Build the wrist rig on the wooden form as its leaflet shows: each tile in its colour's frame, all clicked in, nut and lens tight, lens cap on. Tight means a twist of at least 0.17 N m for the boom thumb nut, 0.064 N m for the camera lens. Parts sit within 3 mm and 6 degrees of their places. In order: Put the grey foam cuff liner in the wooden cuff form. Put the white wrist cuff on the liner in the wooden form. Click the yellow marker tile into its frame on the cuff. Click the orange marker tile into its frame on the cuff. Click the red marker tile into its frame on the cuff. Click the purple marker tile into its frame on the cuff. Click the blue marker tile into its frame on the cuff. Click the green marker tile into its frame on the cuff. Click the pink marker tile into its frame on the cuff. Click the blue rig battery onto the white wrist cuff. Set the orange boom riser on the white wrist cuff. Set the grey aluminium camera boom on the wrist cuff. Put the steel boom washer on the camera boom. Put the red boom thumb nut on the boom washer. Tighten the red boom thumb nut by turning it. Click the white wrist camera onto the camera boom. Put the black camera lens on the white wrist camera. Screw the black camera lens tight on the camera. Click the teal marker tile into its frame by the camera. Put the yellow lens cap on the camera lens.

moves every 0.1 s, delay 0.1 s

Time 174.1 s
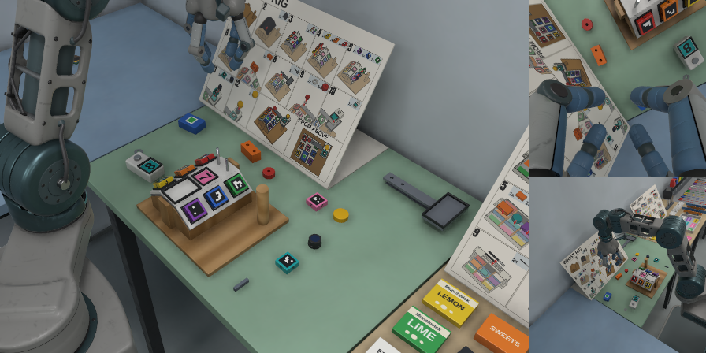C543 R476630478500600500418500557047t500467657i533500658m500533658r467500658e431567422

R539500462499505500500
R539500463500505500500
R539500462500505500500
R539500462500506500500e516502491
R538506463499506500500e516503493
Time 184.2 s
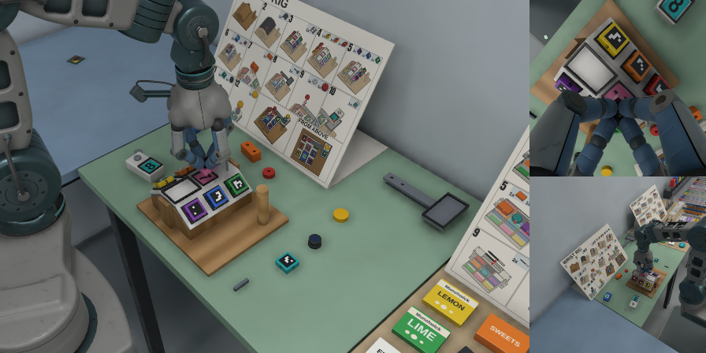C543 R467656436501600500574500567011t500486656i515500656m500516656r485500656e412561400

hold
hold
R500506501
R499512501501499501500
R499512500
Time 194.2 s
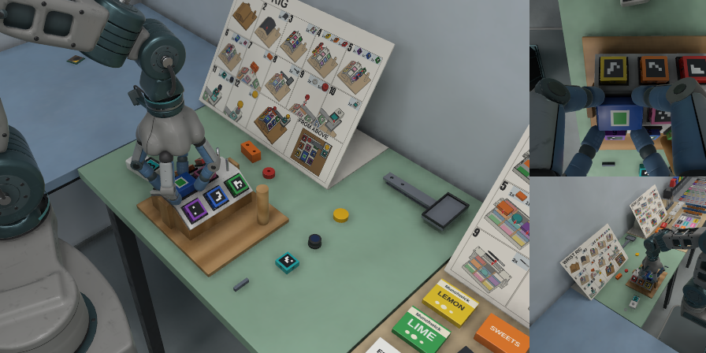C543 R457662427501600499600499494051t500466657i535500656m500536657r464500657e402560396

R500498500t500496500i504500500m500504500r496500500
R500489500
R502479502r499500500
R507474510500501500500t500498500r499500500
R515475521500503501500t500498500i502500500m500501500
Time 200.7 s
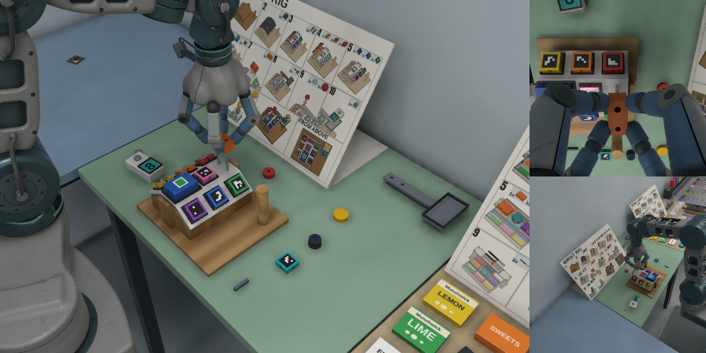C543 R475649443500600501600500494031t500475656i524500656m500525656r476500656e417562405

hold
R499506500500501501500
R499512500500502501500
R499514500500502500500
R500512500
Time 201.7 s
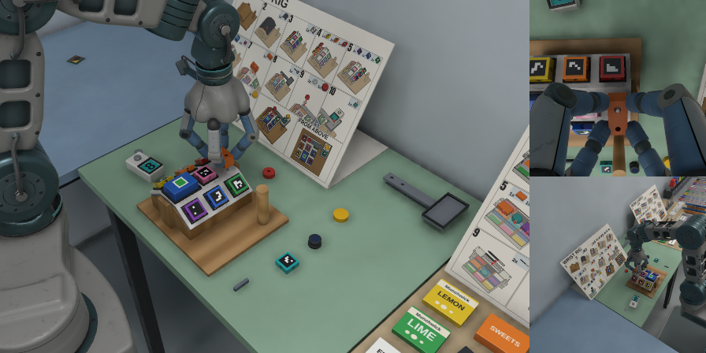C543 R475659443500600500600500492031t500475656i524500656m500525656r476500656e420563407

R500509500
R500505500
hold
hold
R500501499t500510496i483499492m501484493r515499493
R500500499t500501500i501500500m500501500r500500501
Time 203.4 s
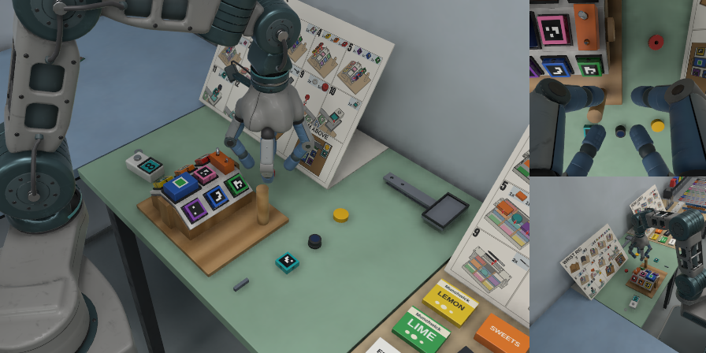C543 R499654430499600500600501492050t500466657i534500657m500534657r466500657e434565406

R553501495500499499500
R553501502
R552500507
R552501509
R552501510
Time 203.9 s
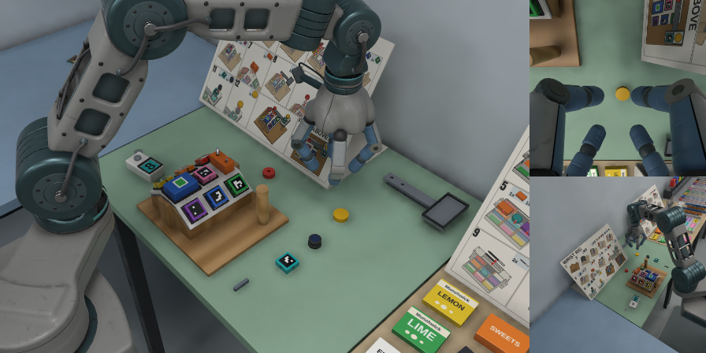C543 R527654429499600499600501493050t500465657i534500657m500534657r466500657e458573408

R552501511
R553501511
R553504510500499499500
R550509510
R541521509
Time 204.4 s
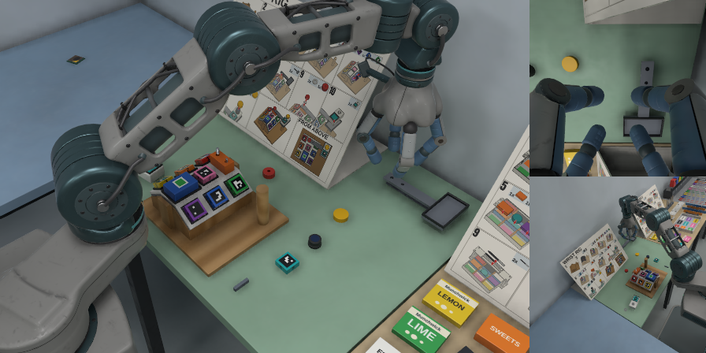C543 R556655434499600499600501494050t500465657i534500657m500534657r466500657e486587410

R531532506
R518532504
R508527503
R502515502
R501505501
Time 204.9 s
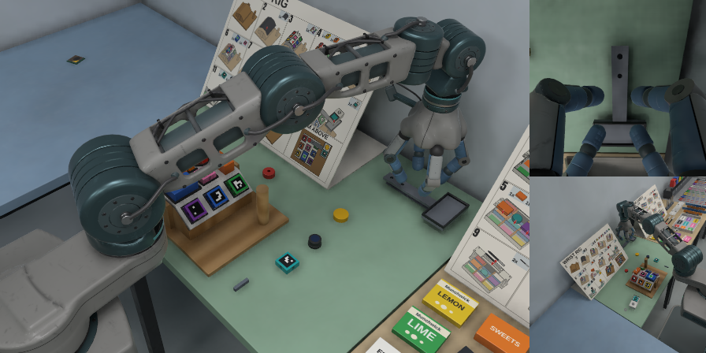C543 R567670437499600499600501494050t500465657i534500657m500534657r466500657e501603410

hold
hold
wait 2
R499500500
hold
hold
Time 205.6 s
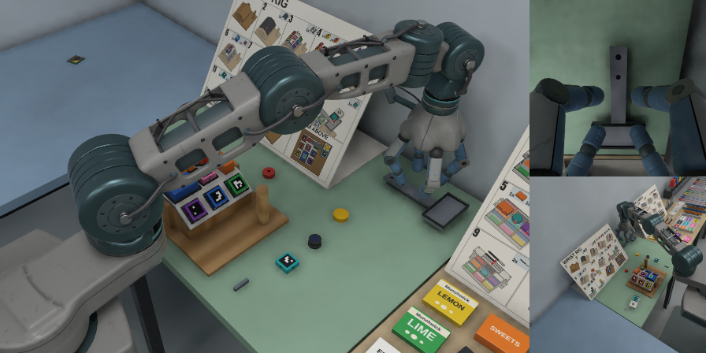C543 R567670437500600499600500494050t500465657i534500657m500534657r466500657e501603410

hold
R501508500501500500500
R501516500
R501517500
R500514501
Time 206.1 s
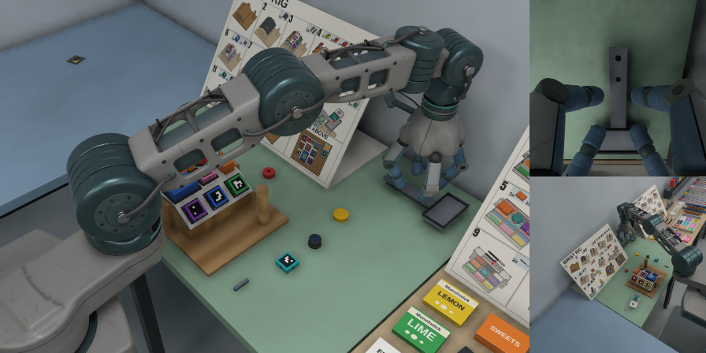C543 R567673437500600500600500494050t500465657i534500657m500534657r466500657e501604410

R500513500e500507502
R500512500e500507502
R500507500500499500500e500504501
hold
hold
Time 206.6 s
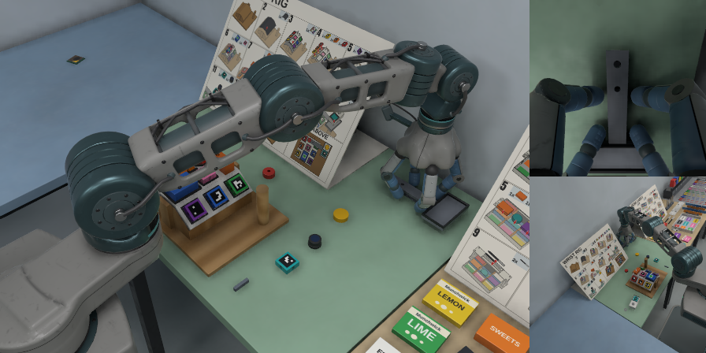C543 R567680437500600500600500495050t500465657i534500657m500534657r466500657e501607411

hold
Rt500505500i496500500m500496500r505500500
R500500500t500509500r509500500
Rt500504500i496500500m500496500r504500500
Rt500505500i496500500m500496500r504500500
Ri496500500m500496500r503500500
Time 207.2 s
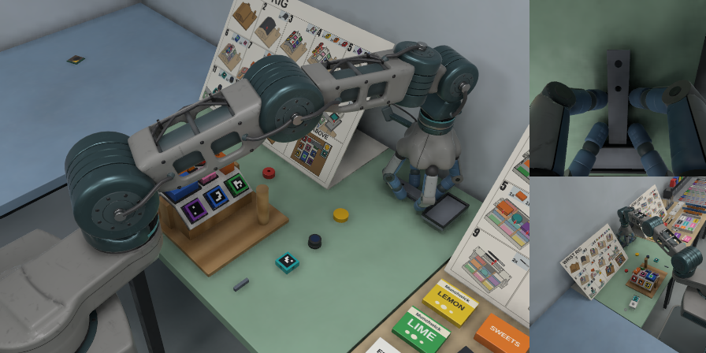C543 R567680437500600500600500495040t500472657i531500657m500531657r472500657e501607411

Ri496500500m500496500
Rt500503499i494500498m500494498r506500498
Rt500512495i482500492m500482492r518500492
Rt500519490i472500484m500472485r528500484
Rt500516492i476500487m500476488r524500487
Rt500513493i478500489m500479489r521500489
Rt500513494m500478489r522500489
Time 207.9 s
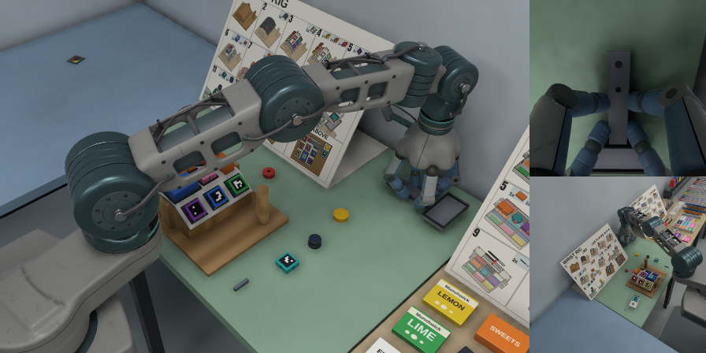C543 R567680437500600500600500495030t500476656i525500656m500525656r476500656e501607411

Rt500514493i477500488m500477488r523500488
R500498500t500516492i475500486m500475486r525500486
R499489500
R495479499
R479477497i474500486m500475486
R461480494
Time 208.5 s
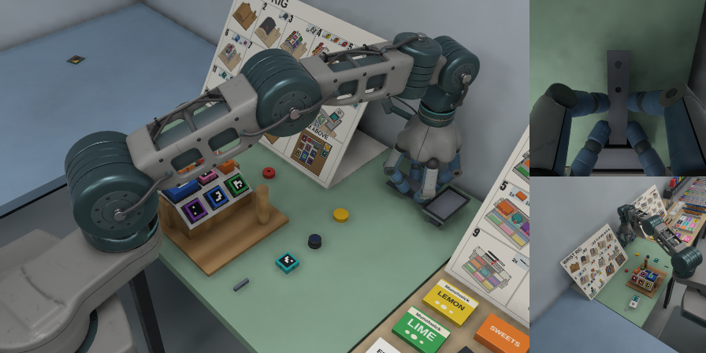C543 R566674436500600500600500495030t500476656i525500656m500525656r476500656e500605410

R449482493
R446483492
R447485491
R447485491e449472498
R446485492499500500500
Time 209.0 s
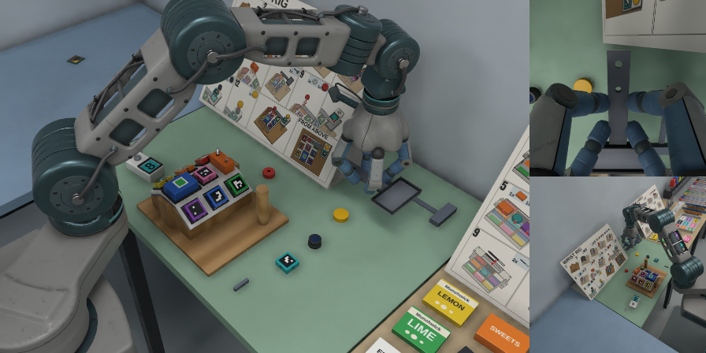C543 R539665433500600501600500495030t500476656i525500656m500525656r476500656e475583411

R445484494
R446485496
R447485498
R446485502r526499485
R446485504
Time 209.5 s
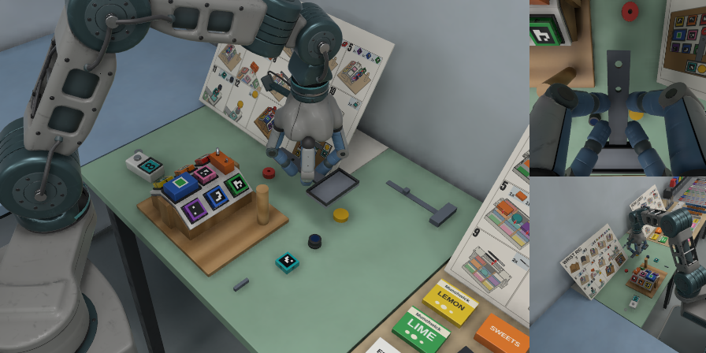C543 R510657431501600501600499495030t500476656i525500656m500525656r476500656e447570408

R447485506
R449487507500501501500
R461496505
R474504503
R488505502
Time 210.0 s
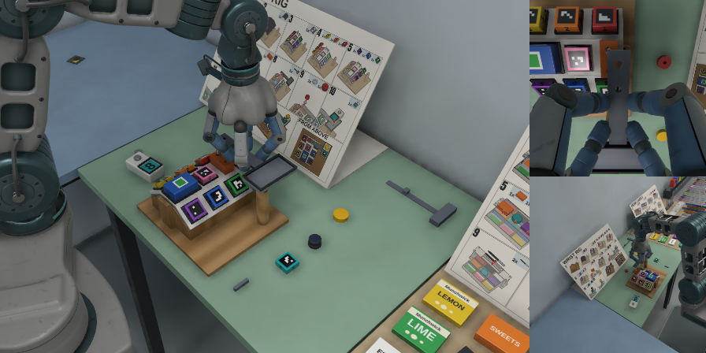C543 R485652434501600501600499494030t500476656i525500656m500525656r476500656e424563405

hold
hold
hold
R499504499499499500500
R499508499498498500500
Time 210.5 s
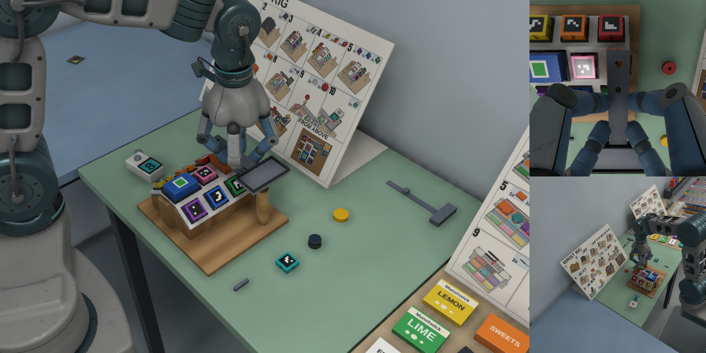C543 R483653434500600500600500494030t500476656i525500656m500525656r476500656e422563404

R499510499
R500508500
R500507500500500499500
R500507500
R500507499
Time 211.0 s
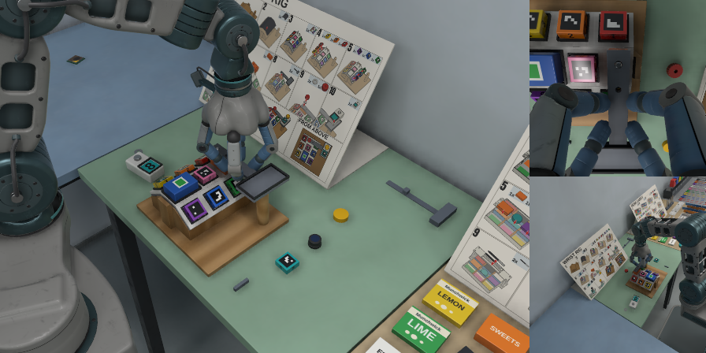C543 R483658434501600499600499496030t500476656i525500656m500525656r476500656e423564405

R500506499
R500504500
hold
Ri474499485m500474485r526499485
Rt500516492i473499485r526499485
Rt500512495i479499490m500480490r521499490
R500501500t500504498i493500497m500493497r507500497
R500500500t500499500i501500500m500501500r499500500
Rt500497500i503500500m500503500r497500500
R500498500t500496500i504500500m500504500r496500500
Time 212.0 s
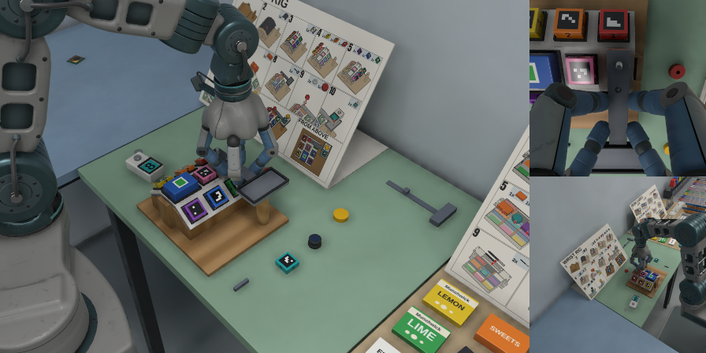C543 R483660434501600499600499496033t500475656i527500656m500527656r474500656e424564406

R500489500
R500479500t500498500m500502500
R500475500t500498500r498500500
R500476500t500497501i502500501m500502501r497500501
R500485500t500497501i502500501m500502501r497500501
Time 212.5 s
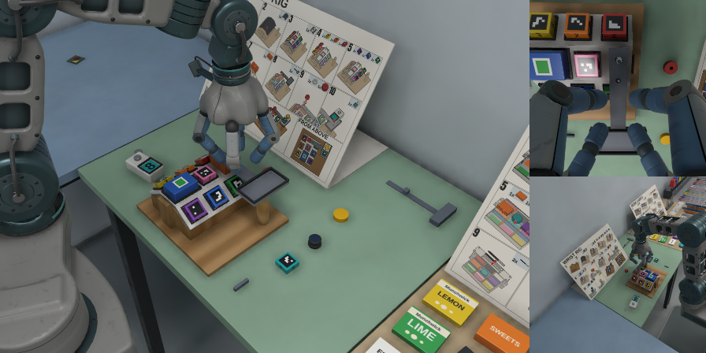C543 R483651434501600499600499496041t500470656i530500656m500530656r470500656e421563404

R500495500t500497501i502500501m500503501r497500501
Ri502500501
hold
Rt500499500i502500500r498500500
Rt500491503i513500503m500509503r487500503
Rt500472506i543500504m500528506r457500504
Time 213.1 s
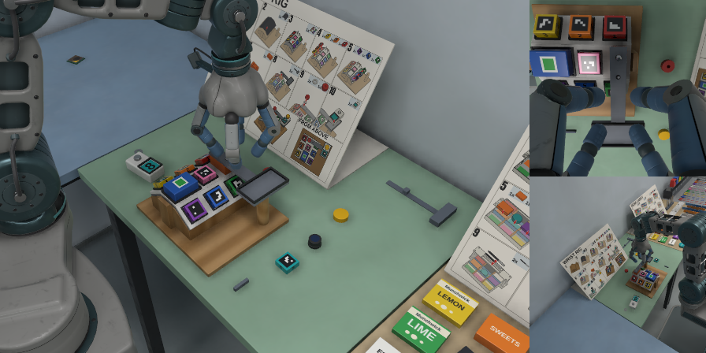C543 R483649434501600499600499496047t500467657i533500658m500533657r467500657e420562404

Rt500456503i572500492m500543503r428500492
Rt500455498i575500479m500551497r425500479
Rt500469496i552500478m500537495r448500478
Rt500482496
Ri511500491r489500492
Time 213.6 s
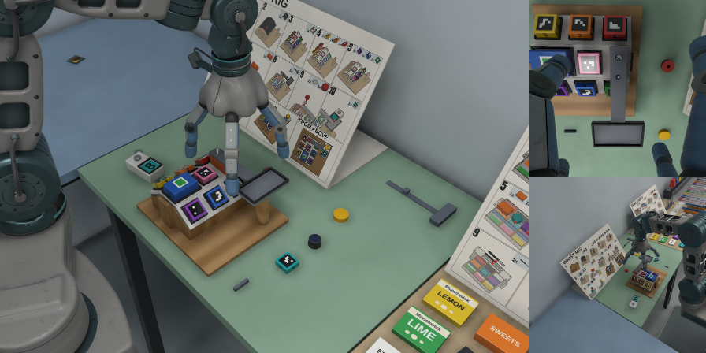C543 R483649434501600499600499496152t500415660i613500647m500585660r387500647e420562404

Rm500503499r495500496
R499500501t500505499m500495499
R489500509500496500500t500511500m500489500
R476500518500490500500t500511500m500489500
R464499526500486500500t500511500m500489500
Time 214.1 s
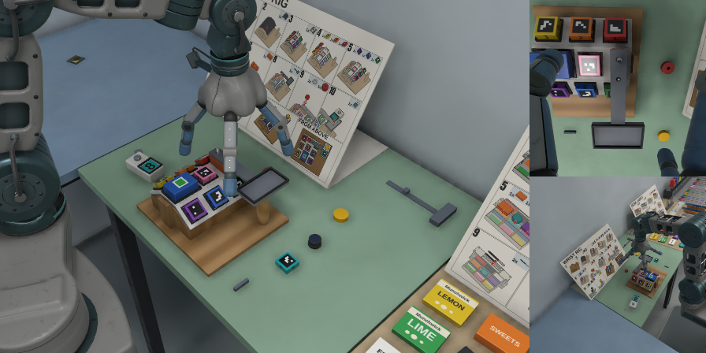C543 R482649434501600499600499496160t500411658i624500638m500590658r376500638e419562404

R458499531500484501500t500510499m500490499
R456500533500483501500t500510499m500490499
R456500533500482501500t500511500m500489500e481502504
R455500533501482501500t500512500m500488500
R455500533501483501500t500512500m500488500
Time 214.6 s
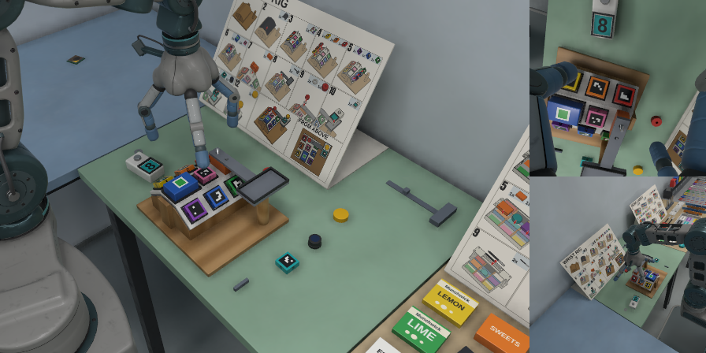C543 R460649452501600499596500528123t500430657i624500638m500571657r376500638e409562405

R456502533501483500500t500512500m500488500
R457505533500481500500t500512500m500488500
R458514531500480501500t500512500m500488500
R464526527501480501500t500512500m500488500
R474538519501481501500t500512500m500488500
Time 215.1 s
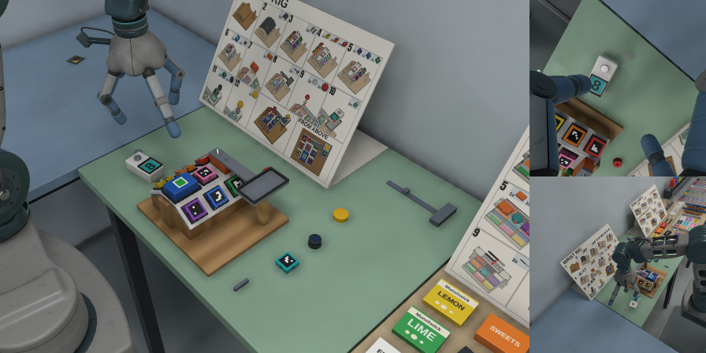C543 R436652470500600499581500559086t500449658i624500638m500554658r376500638e403564410

R484546511501482500500t500512500m500488500
R493542506501488500500t500512500m500488500
R497531503501494500500t500512500m500487500
R499517500501497500500t500512500m500487500
Rt500512500m500487500
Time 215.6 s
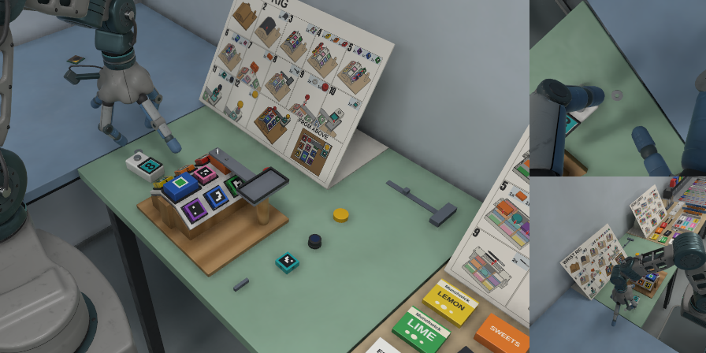C543 R427672476500600499563500578049t500468658i624500638m500536658r376500638e404568420

Rt500505500m500487500
Rt500505500m500494500
Rt500501500
Rt500507498i499500501m500493497r501500501
Rt500501500i500500499m500497500r500500499
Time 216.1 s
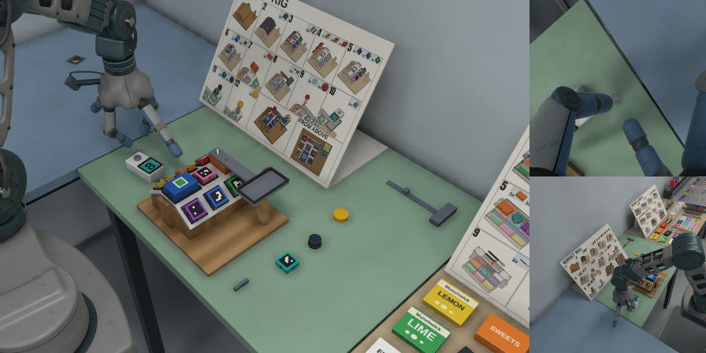C543 R427673476500600500562500578024t500479658i624500638m500522658r376500638e404568420

Rt500504498i499500501m500493497r501500501
Rt500498501i501500499m500501501r499500499
hold
hold
R499508499
R498515499e499507505
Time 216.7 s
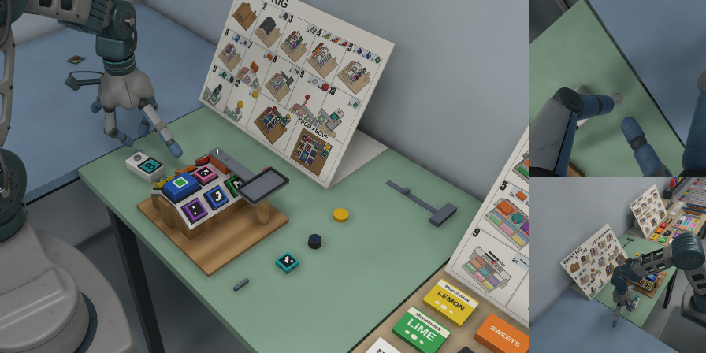C543 R427673476500600500562500578019t500481658i624500638m500519657r376500638e404568420

R499516499
R500512499500500501500
R500509499
R500506500500500500500
R499503500
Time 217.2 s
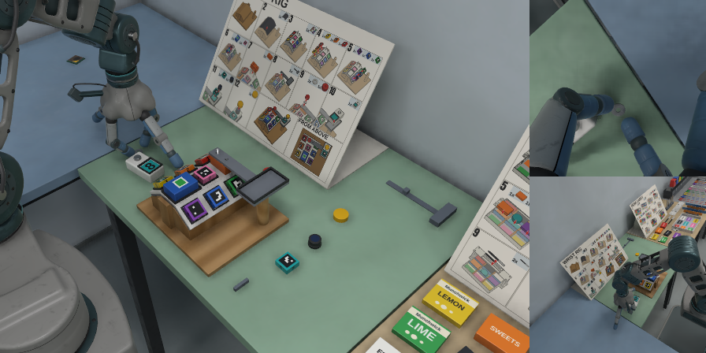C543 R427680476499600500562501578020t500480658i624500638m500519657r376500638e405571423

hold
hold
Rt500505500m500495500
hold
Rt500505500m500495500
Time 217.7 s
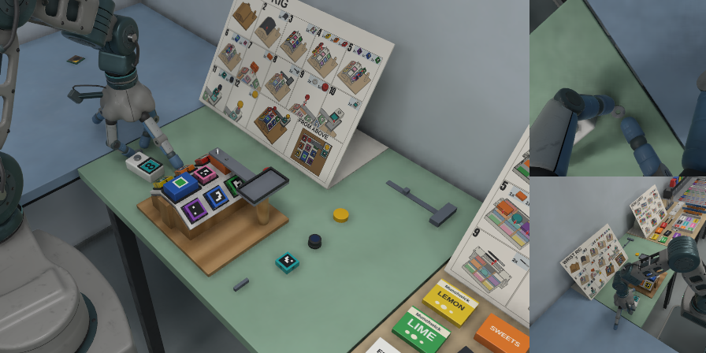C543 R427681476500600500562500578015t500483658i624500638m500517657r376500638e405571423

Rt500505500m500495500
Rt500505500m500495500
Rt500505500m500495500
Rt500505500m500495500
Rt500504500m500495500
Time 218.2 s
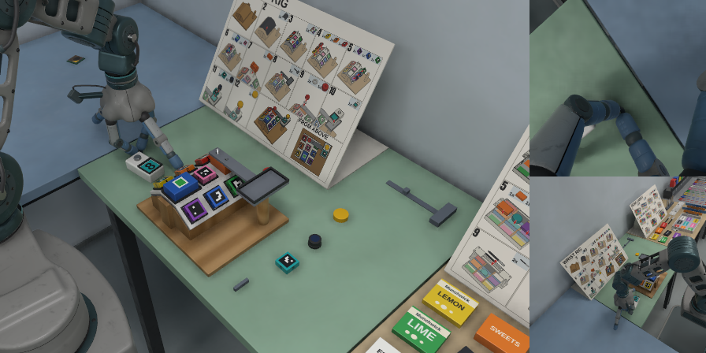C543 R427681476500600500562500578000t500491657i624500638m500510657r376500638e405571423

Rt500502499i499500501m500496498r501500501
Rt500505496i496500504m500492495r504500504
Ri493500506r507500506
Rt500505497i493500506r507500506
Ri493500505r507500505
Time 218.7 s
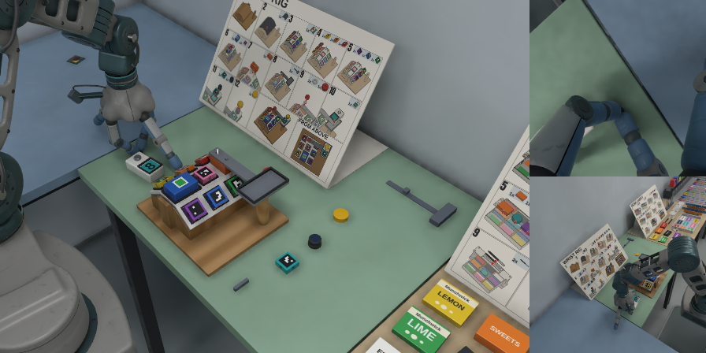C543 R427681476500600500562500578000t500491657i620500642m500509657r380500642e405571423

Ri493500505r507500505
Ri493500505r507500505
R500499500i493500505r507500505
R500495500i493500505r507500505
R501487500500501500500i494500504r506500504
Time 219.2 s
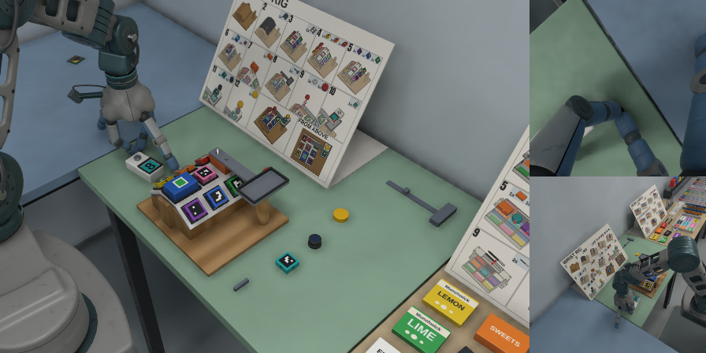C543 R427681476500600500562500578000t500491657i610500649m500509657r390500649e405571423

R502477499
R505466497500504500500
R508456495500507500500
R512451492499509500500
R515451490499511500500
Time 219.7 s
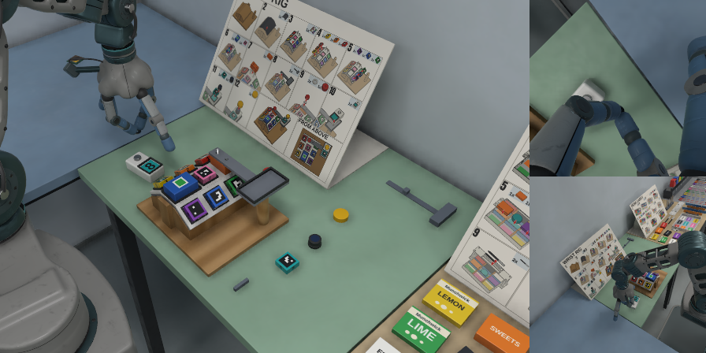C543 R429663474500600500568500573000t500491657i605500652m500509657r395500652e403567416

R522457486499512500500
R530465481499512500500
R538476476499512501500
R542488473500511501500
R544496471500511500500
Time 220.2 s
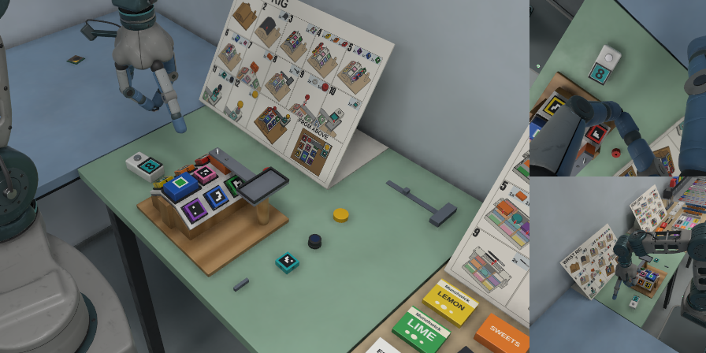C543 R444645464499600500582500557000t500492657i605500652m500508657r395500652e404562407

R544499471499510500500
R544500471499510500500
R544501472500510500500
R537504476500508499500
R525510483499506499500
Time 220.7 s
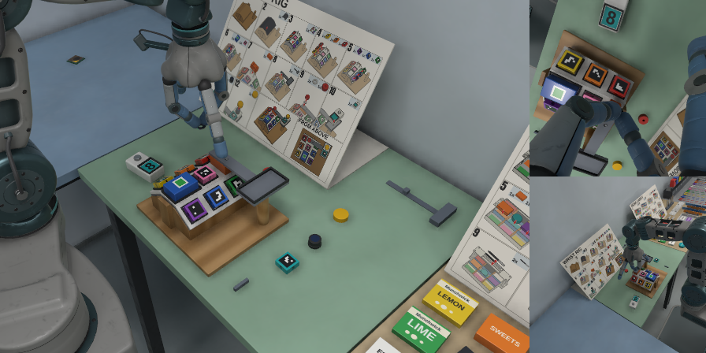C543 R468644449499600501591501541000t500492657i605500652m500508657r395500652e413562404

R513511491
hold
R501501499
hold
hold
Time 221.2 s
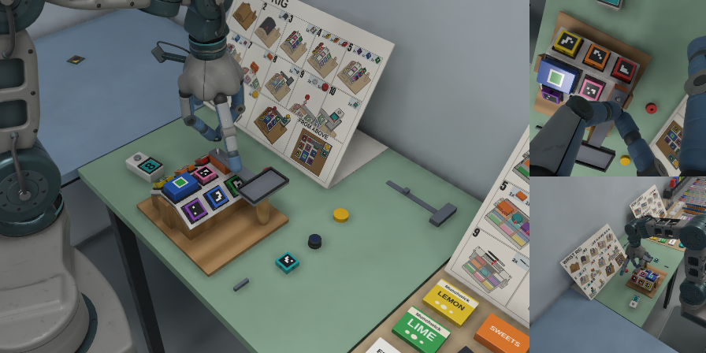C543 R473648445500600500593500537000t500492657i605500652m500508657r395500652e417562405

R500506502e499503503
R500512503e500504505
R499512502
R500509501
R500507500
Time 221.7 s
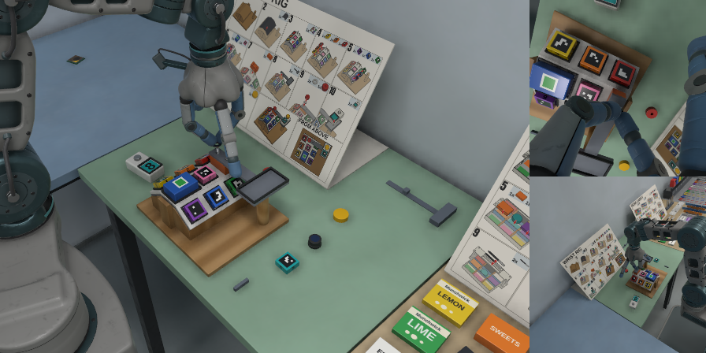C543 R472652446500600499593500537000t500492657i605500652m500508657r395500652e417563407

R500506500
R500505500501500500500
R500505500
R500503500
hold
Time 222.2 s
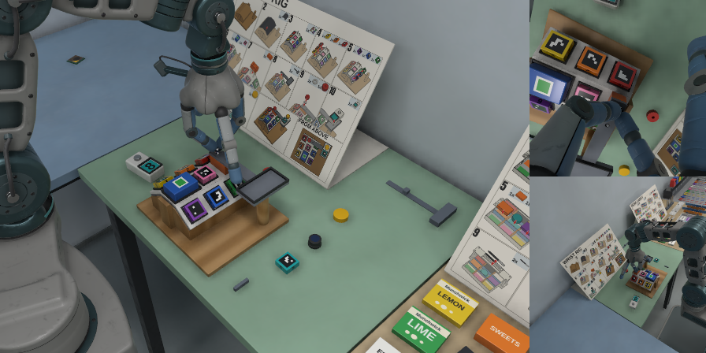C543 R473655446500600500593500537000t500492657i605500652m500508657r395500652e418563407

hold
Rt500504498i501500499m500494497r499500499
Rt500499499i509500494m500500498r491500494
Rt500494500i516500488m500506500r484500488
Rt500492501i517500487m500508501r483500487
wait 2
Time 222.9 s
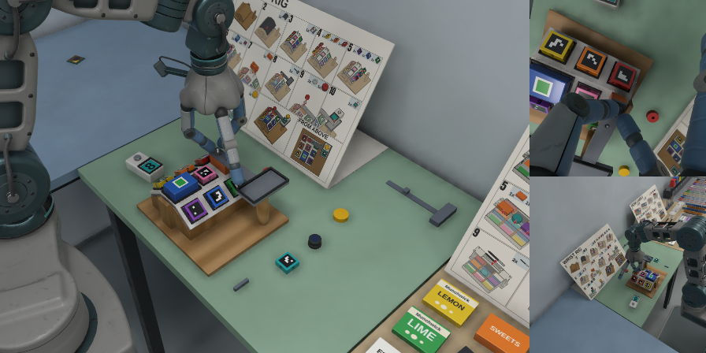C543 R472655446500600500593500537007t500487657i618500643m500512657r382500643e418564407

hold
hold
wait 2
R500496500
R500489500
R500484500
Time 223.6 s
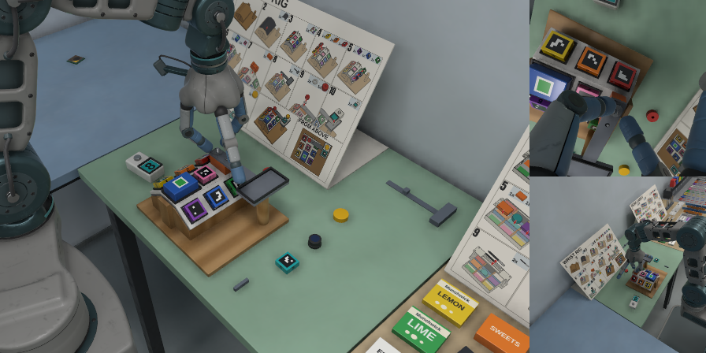C543 R472654446500600500593500537014t500484658i624500638m500516658r376500638e418563407

R500483499
R500487499
hold
hold
hold
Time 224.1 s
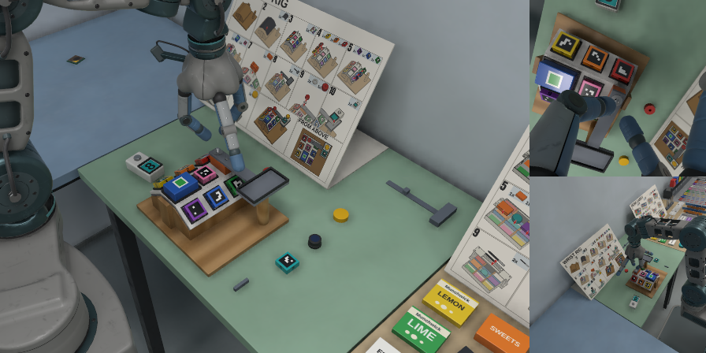C543 R472648446500600500593500537014t500484658i624500638m500516658r376500638e416562405

hold
Rt500499500m500501500
Rt500489503i496500503m500511503r504500503
Rt500464507i487500510m500536507r513500510
Rt500443505i477500516m500560504r523500516
Rt500444499i474500516m500563498r526500516
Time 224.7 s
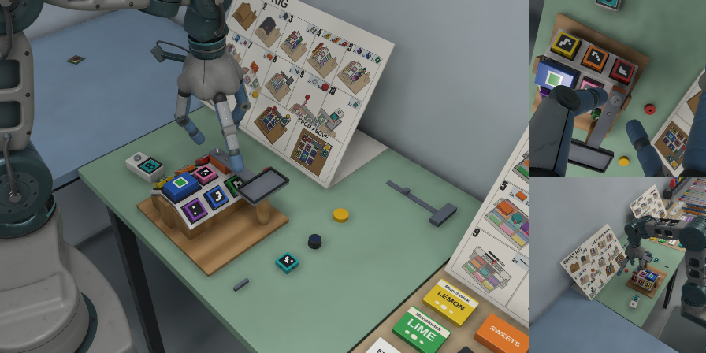C543 R472648446500600500593500537056t500461664i617500644m500536663r383500644e416563405

Rt500457493m500547493
Rt500477493
hold
hold
R501487500500495500500t500505499i493500500m500495499r507500500
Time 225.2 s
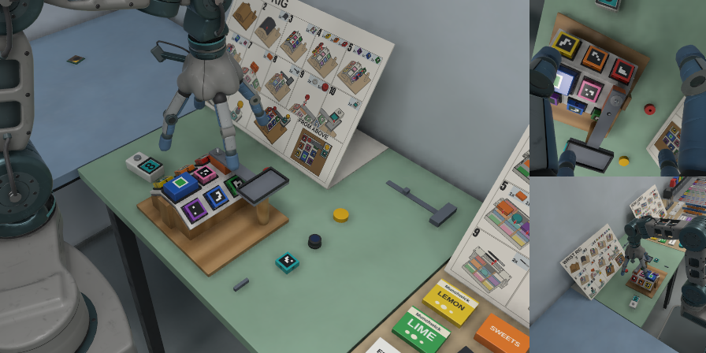C543 R472648446500600500593500537160t500407658i594500657m500593658r406500657e416563405

R502473500500488500500t500512500i487500500m500489499r513500500
R503461499500482500500t500512500m500489500
R505455499499479500500t500512500i489500500m500489500r511500500
R513459500499477500500t500512500i489500500m500489500r511500500
R523470503500476500500t500512500i489500500m500489500r511500500
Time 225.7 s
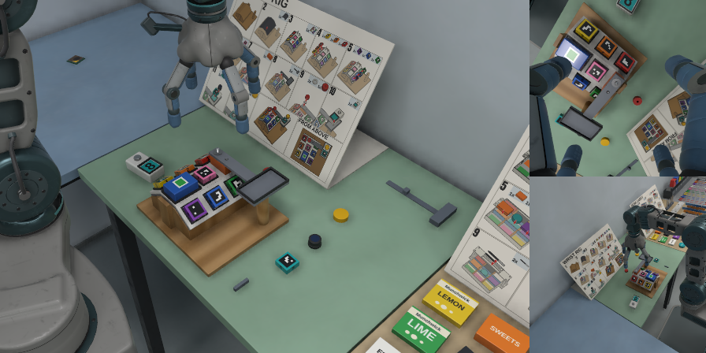C543 R474630446500600500578500562138t500423658i580500658m500580658r420500658e415561404

R533488512500475501500t500512500i489500500m500489500r511500500
R538506519500474501500t500512500i489500500m500489500r511500500
R533526519500474500500t500512500i489500500m500489500r511500500
R523540513500474499500t500512500i489500500m500489500r511500500
R513547508500475499500t500512500i489500500m500489500r511500500
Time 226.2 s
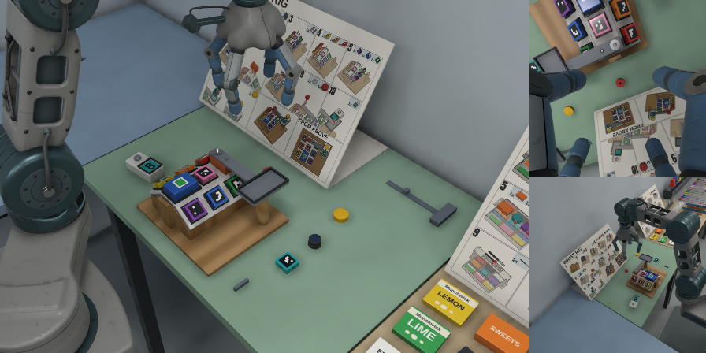C543 R490629452499600500545500589106t500440658i565500658m500565658r435500658e431564410

R509550505500476499500t500512500i489500500m500489500r511500500
R508551504500477500500t500512500i488500500m500488500r512500500e510510510
R506550504501478500500t500512500i488500500m500488500r512500500
R505550504501479499500t500513500i487500500m500487500r513500500
R506548503500480499500t500513500i487500500m500487500r513500500
